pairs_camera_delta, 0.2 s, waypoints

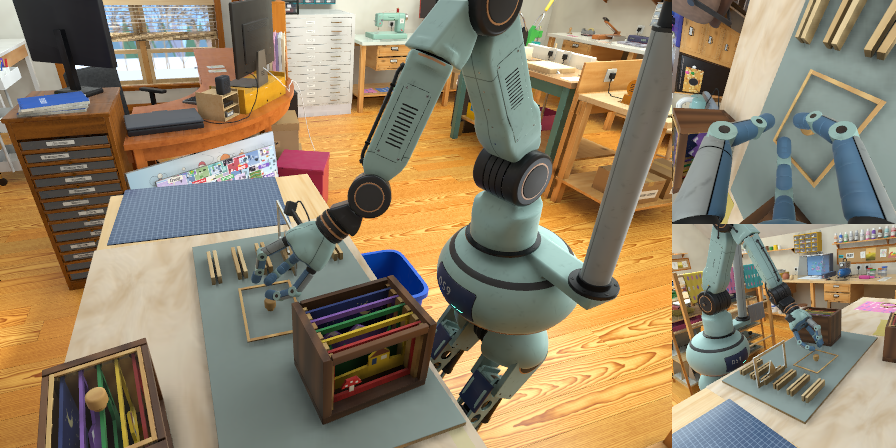R -127 109 784, -74 63 23, 65 57 50, 26, tips 0 -21 147, 18 10 147, -18 10 146. Base. Camera 1501, 2 -86 -52

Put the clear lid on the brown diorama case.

position x=-1 y=+6 z=+5 rotation rx=+0.1 ry=+0.0 rz=+0.0 grip=+11 thumb thumb_x=+0 thumb_y=-7 thumb_z=+0 index index_x=+5 index_y=+3 index_z=+0 middle middle_x=-6 middle_y=+4 middle_z=+0 | base forward=+0 left=+0 turn_left=+0.0
